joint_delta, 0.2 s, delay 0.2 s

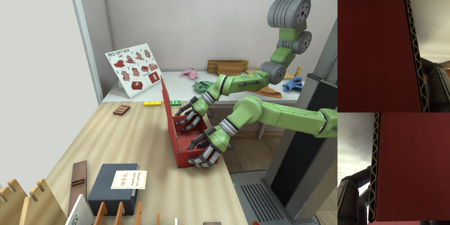R joints -22 -45 72 69 -2 -60 -49, 542 -76 821, 74 4 -67, -5 100 0, 26, tips 18 -19 147, 18 23 147, -18 14 147, -18 -19 146. L joints -18 -43 64 76 -4 -67 -45, 532 136 809, 71 11 -70, -9 99 7, 4, tips 18 12 144, 18 -9 142, -18 -8 145, -18 12 144. Torso joints 661. Base. Camera 662 552 1258, -9 -85 -51, -99 12 -1

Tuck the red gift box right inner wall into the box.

R507500504496513489491479t500518492i500472488m500475486r500526489 L502502495495501503497496t500491496i501509496m501515494r501480490 B500500500
